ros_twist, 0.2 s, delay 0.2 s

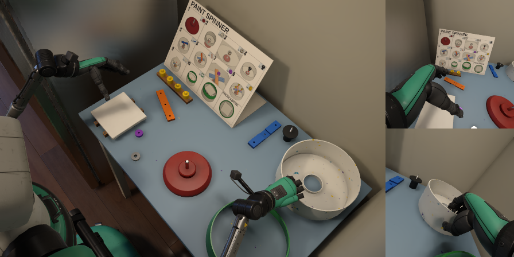R 678 -313 77, 45 -1 -89, 87 -22 45, 26, tips 15 26 124, 21 67 125, 4 68 125, -12 68 122, -27 70 109. L 461 263 230, 28 -61 -74, -91 -42 0, 96, tips 15 12 123, 21 -106 124, 4 -106 125, -13 -107 122, -28 -104 102. Base. Camera 181 -438 1096, 35 40 -85, 76 -65 1

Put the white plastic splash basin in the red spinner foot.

right_twist: {linear: {x: 0.000, y: 0.000, z: 0.000}, angular: {x: 0.00, y: 0.00, z: 0.00}}
right_gripper: {position: 0.013}
right_thumb: {thumb_x: 0.000, thumb_y: 0.011, thumb_z: 0.000}
right_index: {index_x: 0.000, index_y: -0.016, index_z: 0.000}
right_middle: {middle_x: 0.000, middle_y: -0.016, middle_z: 0.000}
right_ring: {ring_x: 0.000, ring_y: -0.017, ring_z: 0.000}
right_little: {little_x: 0.000, little_y: -0.017, little_z: 0.000}
left_twist: {linear: {x: 0.000, y: 0.000, z: 0.000}, angular: {x: 0.00, y: 0.00, z: 0.00}}
left_gripper: {position: 0.096}
left_thumb: {thumb_x: 0.000, thumb_y: 0.000, thumb_z: 0.000}
left_index: {index_x: 0.000, index_y: 0.000, index_z: 0.000}
left_middle: {middle_x: 0.000, middle_y: 0.000, middle_z: 0.000}
left_ring: {ring_x: 0.000, ring_y: 0.000, ring_z: 0.000}
left_little: {little_x: 0.000, little_y: 0.000, little_z: 0.000}
cmd_vel: {linear: {x: 0.000, y: 0.000}, angular: {z: 0.00}}
